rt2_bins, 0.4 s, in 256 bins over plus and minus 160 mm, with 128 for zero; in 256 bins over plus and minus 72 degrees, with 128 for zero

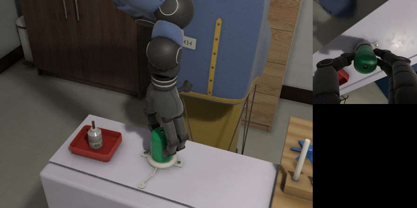R 683 46 986, -1 0 -100, 59 81 -1, 49, tips 0 -36 176, 15 32 178, -15 37 178. Camera 1391 299 1671, -75 -29 -60, -36 93 0

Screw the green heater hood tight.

0 129 127 128 128 128 128 177 128 110 133 128 139 131 128 144 132
